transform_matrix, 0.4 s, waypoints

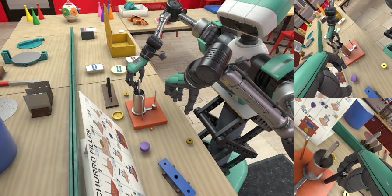R 530 -157 149, 2 3 -100, 98 21 2, 9, tips 15 35 124, 24 57 125, 6 59 124, -10 43 56, -22 42 51. L 483 217 317, 0 0 -100, -3 100 0, 45, tips 15 -17 124, 23 -77 125, 6 -77 125, -10 -40 66, -21 -39 59. Base. Camera 736 607 690, -26 -74 -62, -95 30 4
right matrix: -0.208 0.978 0.016 0.530 0.978 0.208 0.027 -0.157 0.023 0.021 -1.000 0.149; gripper: 0.009; thumb: 0.015 0.035 0.124; index: 0.024 0.057 0.125; middle: 0.006 0.059 0.124; ring: -0.010 0.043 0.056; little: -0.022 0.042 0.051
left matrix: -1.000 -0.027 -0.002 0.483 -0.027 1.000 0.004 0.217 0.002 0.004 -1.000 0.317; gripper: 0.045; thumb: 0.015 -0.017 0.124; index: 0.023 -0.077 0.125; middle: 0.006 -0.077 0.125; ring: -0.010 -0.040 0.066; little: -0.021 -0.039 0.059
base: 0.000 0.000 0.000

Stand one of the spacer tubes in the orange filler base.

right matrix: -0.208 0.978 0.021 0.530 0.978 0.207 0.033 -0.156 0.028 0.028 -0.999 0.135; gripper: 0.000; thumb: 0.016 0.047 0.120; index: 0.023 0.051 0.123; middle: 0.006 0.056 0.123; ring: -0.010 0.042 0.056; little: -0.021 0.041 0.051
left matrix: -1.000 -0.027 -0.002 0.484 -0.027 1.000 0.004 0.217 0.002 0.004 -1.000 0.318; thumb: 0.015 -0.016 0.124; ring: -0.010 -0.040 0.067
